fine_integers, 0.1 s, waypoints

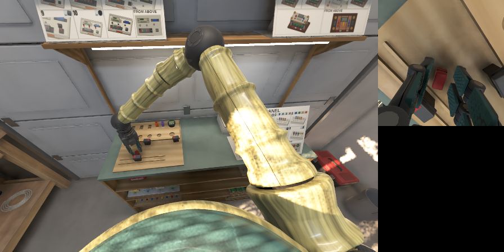R 631 228 887, 0 0 -100, 52 -85 0, 34. Base. Head -10 44. Camera 131 -15 1520, 71 -12 -69, -17 -98 0
63051,22789,88711,-30227,-8505,33,3414,0,0,0,-1737,7672

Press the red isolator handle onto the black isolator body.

63054,22794,88092,-30201,-8709,10,3416,26,1,-2,-1655,7680
